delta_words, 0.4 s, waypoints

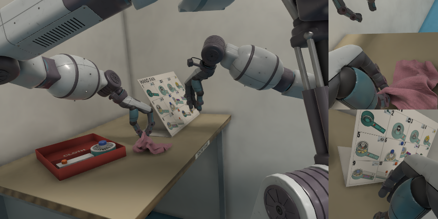R 115 213 1019, 0 100 0, -38 0 92, 32, tips 21 32 154, 30 84 155, 6 84 154. L -113 305 976, 0 100 1, -91 0 -42, 0, tips 22 -50 151, 30 -70 154, 6 -70 154. Base. Camera 358, -2 21 98, 100 8 0

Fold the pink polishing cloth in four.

R left 5 down 2 near 4 tipaway 0 open 2t500498500i500502500m500502500 L down 13 tipaway 0t501491498i500507497m500503498 B500500500
